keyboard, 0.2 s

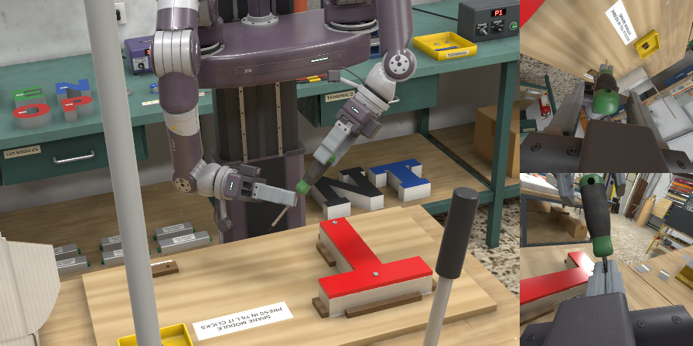R 18 782 1392, 91 7 -41, -33 -49 -81, 5. L 94 702 1410, -64 74 -20, -32 -49 -81, 58. Base. Camera 1854, -2 46 89, 100 5 0

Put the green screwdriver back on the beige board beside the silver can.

R> d3 f8 w1 i4 e1 x5 L> d25 r29 w7
